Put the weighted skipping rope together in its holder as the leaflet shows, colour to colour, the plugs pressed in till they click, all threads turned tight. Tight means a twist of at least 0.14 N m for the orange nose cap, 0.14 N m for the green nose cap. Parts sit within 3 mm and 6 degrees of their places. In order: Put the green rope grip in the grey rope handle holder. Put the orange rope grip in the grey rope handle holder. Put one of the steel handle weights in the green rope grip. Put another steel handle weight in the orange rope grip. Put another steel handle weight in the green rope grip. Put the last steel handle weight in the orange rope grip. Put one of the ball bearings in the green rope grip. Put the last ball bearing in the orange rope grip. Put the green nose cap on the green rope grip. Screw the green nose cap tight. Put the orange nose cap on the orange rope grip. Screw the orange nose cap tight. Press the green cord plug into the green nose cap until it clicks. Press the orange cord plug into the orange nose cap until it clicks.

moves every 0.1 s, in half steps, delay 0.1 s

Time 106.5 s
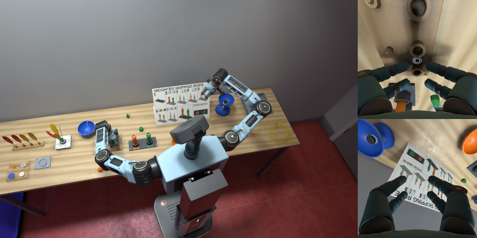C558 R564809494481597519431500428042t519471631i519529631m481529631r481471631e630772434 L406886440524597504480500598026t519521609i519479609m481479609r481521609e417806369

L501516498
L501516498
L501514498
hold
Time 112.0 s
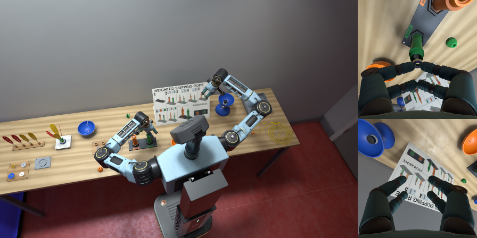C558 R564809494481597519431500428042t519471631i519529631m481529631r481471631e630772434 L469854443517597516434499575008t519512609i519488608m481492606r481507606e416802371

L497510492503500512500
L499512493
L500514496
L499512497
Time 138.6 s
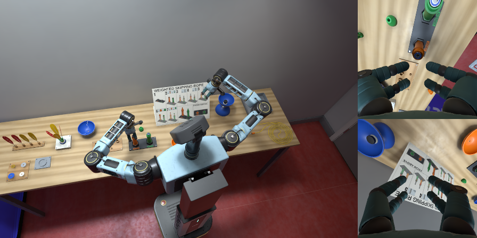C558 R564809494481597519431500428042t519471631i519529631m481529631r481471631e630772434 L436848433495600503544505410028t519522611i519478610m481478610r481522610e408792361

Lt500537515i500464516m500464516r500536516
Lt500525506i500470507m500470507r500530507
Lt500514500
Li500492499
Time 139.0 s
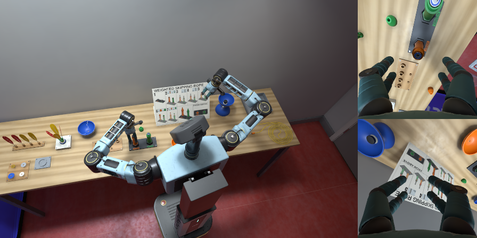C558 R564809494481597519431500428042t519471631i519529631m481529631r481471631e630772434 L436848433495600503544505410108t519562632i519438632m481439632r481561632e408792361

hold
L500500500500496500500t500495500i500505500m500505500r500495500
L500500504498484499500t500488500i500512500m500512500r500488500
L500500511497466497500i500512500
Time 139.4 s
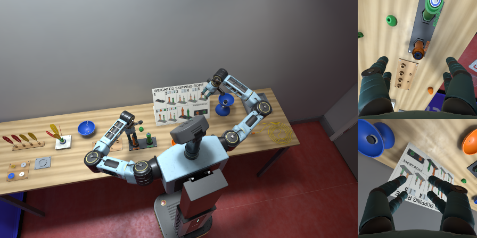C558 R564809494481596519431500428042t519471631i519529631m481529631r481471631e630772434 L436848433495600503545505411110t519563631i519436631m481436632r481564632e408792361

L499500517496442494500t500489499i500511499m500510499r500490499
L500502524495422491500t500489499i500510499m500510499r500490499
L500504529493410490500t500489500i500511500m500510500r500490500
L501504531493402490500t500487500i500512500m500511500r500489500
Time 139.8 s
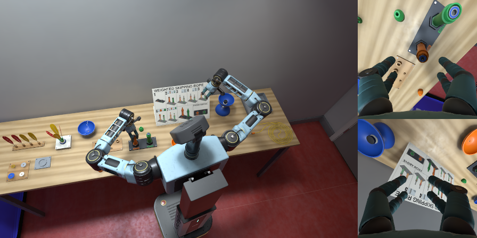C558 R564809494481596519431500428042t519471631i519529631m481529631r481471631e630772434 L436849436498600500569501428081t519547631i519450631m481450631r481550631e409792364

L500508533494400495500t500487500i500512500m500512500r500488500
L501512536495398498500t500488500i500512500m500511500r500489500
L502518538497398503500t500488500i500512500m500511500r500489500
L505522542499398508500t500495500i500512500m500512500r500488500
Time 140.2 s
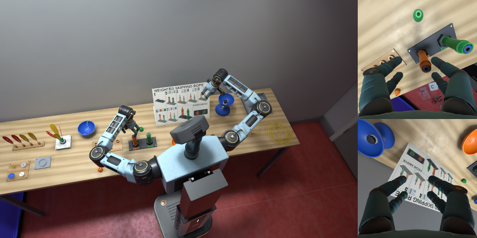C558 R564809494481597519431501428042t519471631i519529631m481529631r481471631e630772434 L436850441502600496596497472053t519533631i519464631m481462631r481538631e412794369

L508528545498398514500t500495500i500506500m500511500r500489500
L511532549499398517500t500497500i500505500m500505500r500495500
L522538558501398513500t500499500i500501500
L534546570505400509500t500495499i500508498m500507498r500493498
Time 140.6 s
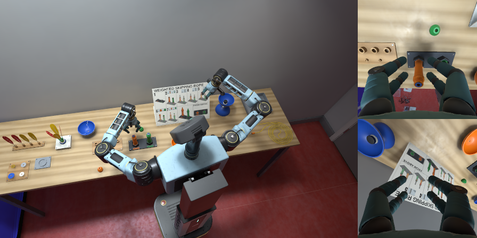C558 R564809494482597519431501428042t519471631i519529631m481529631r481471631e630772434 L438855449498600494595504532038t519526631i519472631m481472631r481528631e419798379

L547554581509400504500t500499500i500501500m500502500r500498500
L555560587511406500500t500494499i500509498m500510498r500490498
L551568576512422499500t500501501i500499501m500500501r500500501
L540572558510444498500m500499500r500501500
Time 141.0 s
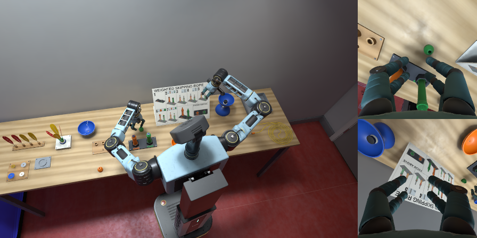C558 R564809494482597519431501428042t519471631i519529631m481529631r481471631e630772434 L445864462499600497567503574029t519522631i519478630m481478630r481522630e430801389

L525570533507466499500i500497501
L513560515t500501500
L505540504
hold
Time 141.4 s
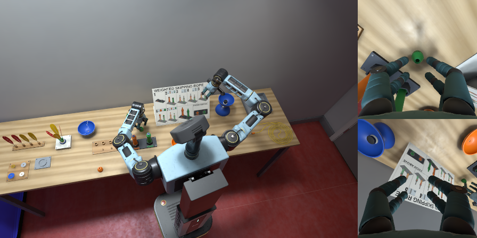C558 R564809494481596519431500428042t519471631i519529631m481529631r481471631e630772434 L448873467500600499556501583034t519525631i519475631m481475631r481525631e436804392

hold
hold
hold
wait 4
L496514498503498499500
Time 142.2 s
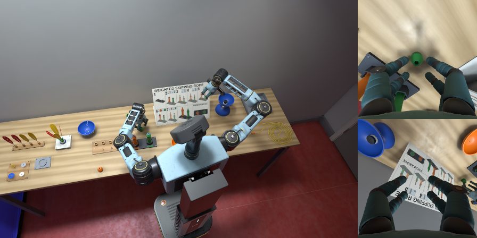C558 R564809494481596519431500428042t519471631i519529631m481529631r481471631e630772434 L448875467500600499556501583034t519525631i519475631m481475631r481525631e437805392

L493530497
L493544497
L495548498
L497544497
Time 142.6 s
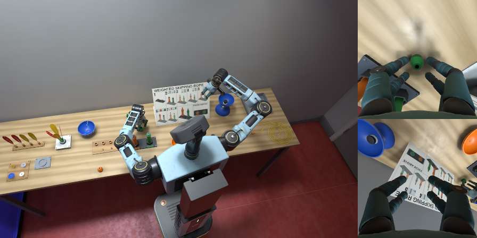C558 R564809494481596519431500428042t519471631i519529631m481529631r481471631e630772434 L447879467500600500555500584034t519525631i519475631m481475631r481525631e438806392

L499536497
L500524496
hold
hold
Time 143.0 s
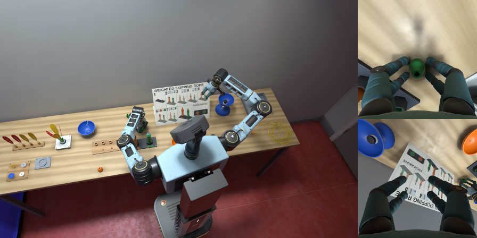C558 R564809494481596519431500428042t519471631i519529631m481529631r481471631e630772434 L447885467500600500555500584034t519525631i519475631m481475631r481525631e441808393

hold
L499498497
hold
Lt500495500i500506500m500505500r500495500
Li500510500m500510500r500490500
L499500497t500495500i500505500
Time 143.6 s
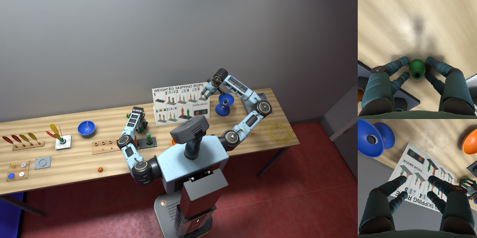C558 R564809494481596519431500428042t519471631i519529631m481529631r481471631e630772434 L447885467500600500555499584029t519523631i519477631m481477631r481523631e441808393

Lt500495500i500505500m500504500r500496500
Lt500495500i500504500m500503500r500497500
Lt500497499i500505499m500504499r500496499
Lt500491497i500515495m500515495r500485495
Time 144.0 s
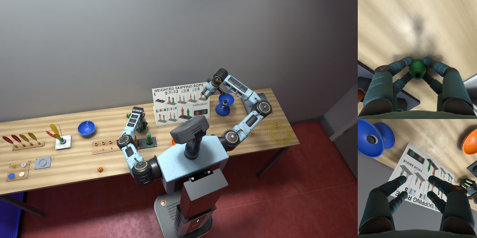C558 R564809494481596519431500428042t519471631i519529631m481529631r481471631e630772434 L447886467500600500555499584017t519517631i519484631m481484631r481516631e442808393

Lt500495498i500507497m500506498r500494498
Lt500489496i500516493m500515494r500485494
Lt500485493i500523488m500521489r500478488
Lt500488495i500519491m500518491r500481491
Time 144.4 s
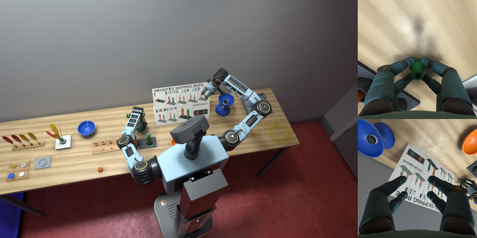C558 R564809494481596519431500428042t519471631i519529631m481529631r481471631e630772434 L447886467500600500555499584007t519512629i519489630m481489629r481512630e442808393

Lt499491497i500516493m500514494r500485493
Lt499494498i500512495m500509496r500488495
Lt499496499i500509496m500507497r500491496
Lt499498500i500506498m500504499r500494498
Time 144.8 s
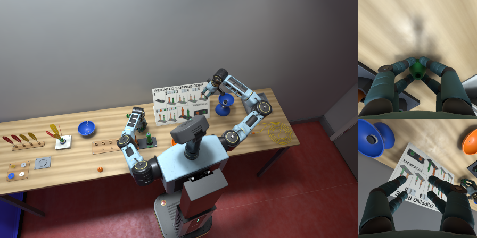C558 R564809494481596519431500428042t519471631i519529631m481529631r481471631e630772434 L447886467500600501555499584005t520511629i519489630m481491629r481511630e442808393

Lt499499500i500504499m500502499r500496499
Lt499500500i500502499m500501500r500498499
Lt499500500i500501499m500499500r500498499
Lt499501500m500499500r500499499
L500498496i500501500m500498500
Li500500501r500501500
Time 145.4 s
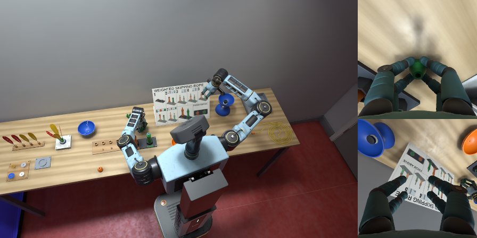C558 R564809494481596519431500428042t519471631i519529631m481529631r481471631e630772434 L447886467500600501555499584008t519512630i519488630m481489630r481512630e442808393

Lr500500501
Lt499499500i500503499m500501500r500498500
Lr500497499
Li500502499r500498499
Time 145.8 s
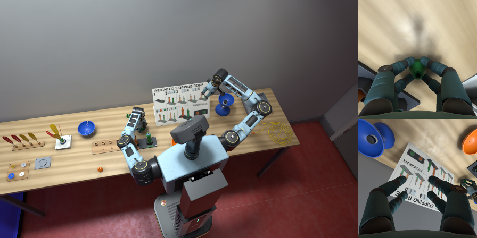C558 R564809494481596519431500428042t519471631i519529631m481529631r481471631e630772434 L447886467500600501555499584009t519513630i519488631m481488630r481513630e441808393

Lt499500500i500501499m500500501r500499499
Lm500499500
L500484496t499501500i500500499r500501500
L500458496500498500500i500499500
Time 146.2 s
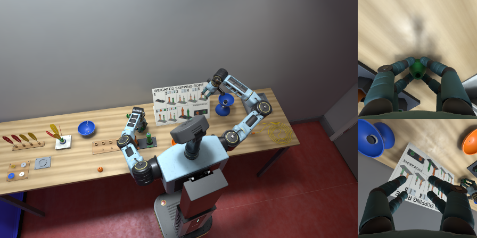C558 R564809494481596519431500428042t519471631i519529631m481529631r481471631e630772434 L447886467500600500555499584009t519513630i519488630m481488630r481513630e441808393

L504424491501488498500m500498500
L509392484504472495500t500499500i500503500m500502500r500497500
L519370472505452494500t500496499i500507498m500506498r500493498
L527358460505434494500t500495498i500509496m500508497r500491496
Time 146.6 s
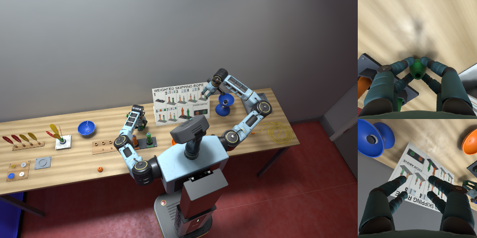C558 R564809495481596518431500428042t519471631i519529631m481529631r481471631e630772434 L448877466501600501551498586009t519513630i519488630m481488630r481513630e436806391

L533362447503418497500t499496499i500507497m500506498r500493497
L538380431502406505500t499498499i500504498m500503499r500496498
L544402417496400509500t499500500i500502499m500501500r500497499
L554418401494402508500i500501500r500498500
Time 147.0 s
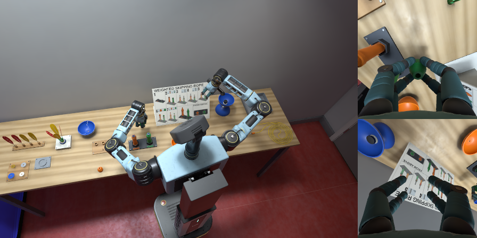C558 R564809494481596518431500428042t519471631i519529631m481529631r481471631e630772434 L453857460501600505515495599007t519512630i519488630m481489630r481512630e426802385

L559440399493412501500t499500500m500499500r500499500
L559466404494428493500t499501500i500501500r500499500e483512470
L548496423495448491500m500499500e484510473
L532522449497468492500i500501500r500500499e489510480
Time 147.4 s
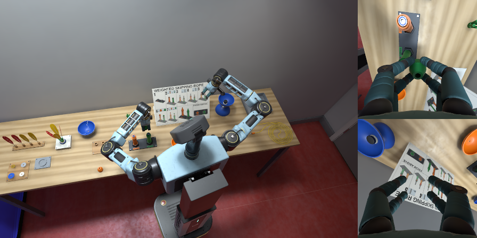C558 R564809494481596518431500428042t519471631i519529631m481529631r481471631e630772434 L461846446497600503468496595009t519513630i519488630m481488630r481513631e422803380

L517532473t500499500m500501500r500499499
L508526488497492497500t500498500i500504499m500503499r500496499
L502514495t500496499i500506497m500506498r500493498
Lt499497499m500505498r500494498
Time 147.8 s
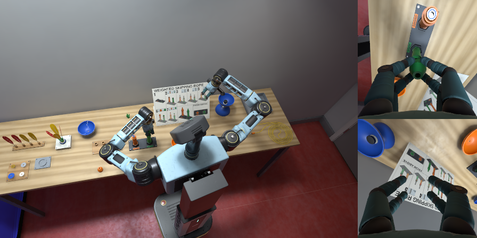C558 R564809494481597518431500428042t519471631i519529631m481529631r481471631e630772434 L465850440500600501455499589009t519513630i519488631m481488630r481513630e421804377

Lt499499499i500504498m500503499r500496498
Lt499500500i500502499m500501500r500498499
Li500501500m500500501r500499500
Li500502500m500501500
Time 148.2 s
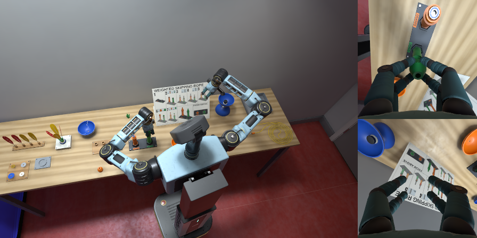C558 R564809494481596519431500428042t519471631i519529631m481529631r481471631e630772434 L465850440500600501455500589008t519513630i519488630m481488630r481513630e421804377

Lr500497499
Li500502499m500501499r500498499
Lt499500500i500501500m500500499r500499500
Lm500499500
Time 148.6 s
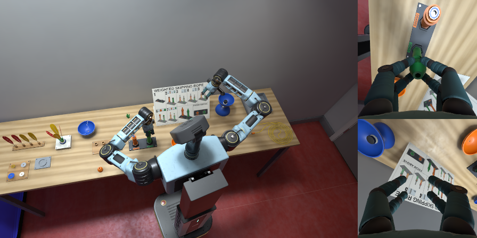C558 R564809494481596519431500428042t519471631i519529631m481529631r481471631e630772434 L465850440500600500455500589009t519513630i519488631m481488630r481513630e421804377

Li500500499
Lr500500499
Li500500499
L500502496t500501500m500499500r500501500
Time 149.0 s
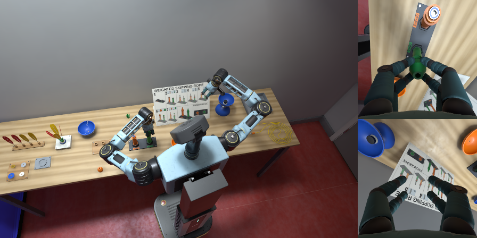C558 R564809494481596519431500428042t519471631i519529631m481529631r481471631e630772434 L465850440500600500455500589010t519513630i519487630m481487630r481513630e421804377

L498504495t500499500i500502500m500501500r500498500
L499508493t500497499i500506498m500505498r500494498
L498512495t499495498i500508497m500508497r500492497
L500514496t499497499i500506498m500506498r500494498
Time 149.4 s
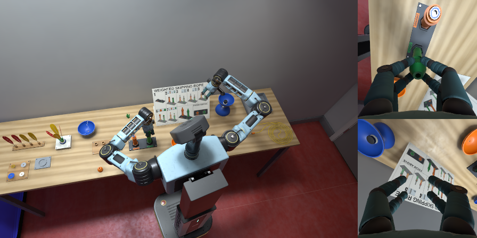C558 R564809494481596519431500428042t519471631i519529631m481529631r481471631e630772434 L465851439500600500455500589009t519513630i519488630m481488630r481513630e421805377

L499516497t499498500i500504499m500503499r500496499
L499516497t499499500i500503499m500502499r500497499
L499516497t499500500i500502500m500501500r500498500
L499514497i500501500m500500501r500499500
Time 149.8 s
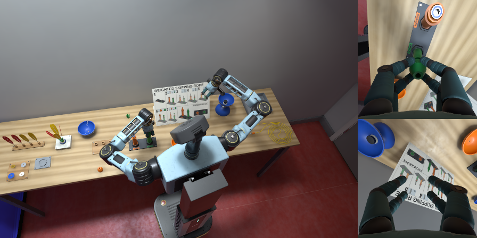C558 R564809494481596519431500428042t519471631i519529631m481529631r481471631e630772434 L465853439500600500455500589008t519513630i519488630m481488630r481513630e421806376

Lt500501500
L499498497i500501500m500499500r500500499
L499498497i500500499
Li500499500
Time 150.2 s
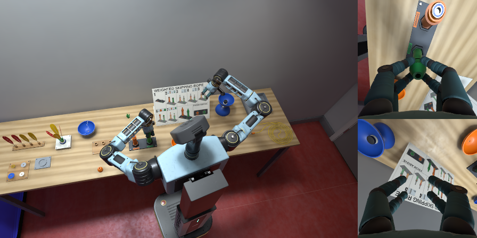C558 R564809494481596519431500428042t519471631i519529631m481529631r481471631e630772434 L465854439500600501455499589009t519513630i519488630m481487630r481514630e421806377

Li500500499r500499500
hold
hold
L499500497500502500500t499499500i500502500m500502500r500498500
L499500497500518500500t499496499i500507498m500507498r500493498
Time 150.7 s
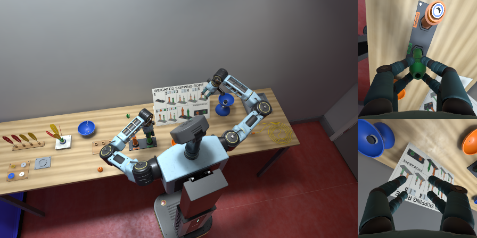C558 R564809494481596519431500428042t519471631i519529631m481529631r481471631e630772434 L465854439500600501455500589010t519513630i519487630m481487630r481513630e421806376

L499502497500542500500t499494498i500510497m500509497r500490497
L499502497500576500500t499496498i500507497m500506497r500493497
L499502497500606500500t499498499i500504498m500504498r500495498
L499502497502628501500t500499500i500503499m500502499r500497499
